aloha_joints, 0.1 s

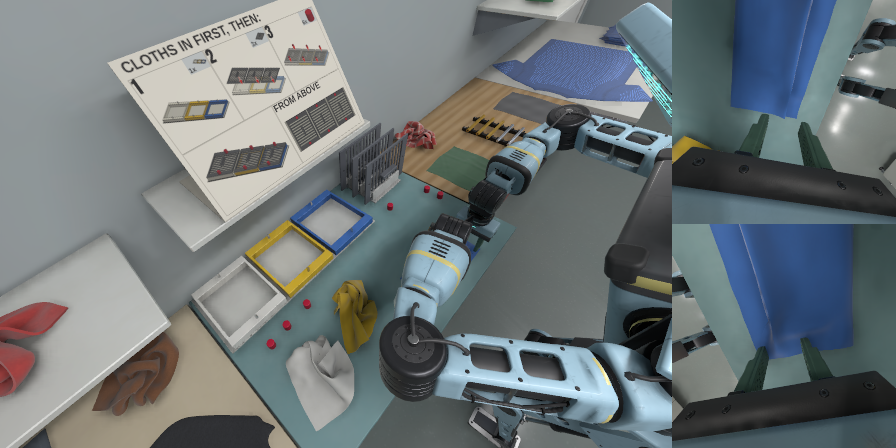R joints 108 23 -104 106 80 -76 -5, 428 -61 15, 0 0 -100, 100 0 0, 46. L joints 113 41 -99 118 85 -83 -11, 420 160 76, 0 2 -100, -100 -1 0, 42. Torso joints 427. Base. Camera 282 596 821, 50 -42 -76, -71 -69 -9
[1.980, 0.712, -1.733, 2.066, 1.476, -1.441, -0.196, 0.38, 1.893, 0.399, -1.811, 1.852, 1.396, -1.333, -0.087, 0.42, 0.427, 0.000, 0.000, 0.000]

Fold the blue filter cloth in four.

[1.955, 0.704, -1.743, 2.044, 1.450, -1.421, -0.210, 0.38, 1.891, 0.398, -1.813, 1.851, 1.396, -1.331, -0.088, 0.42, 0.427, 0.000, 0.000, 0.000]
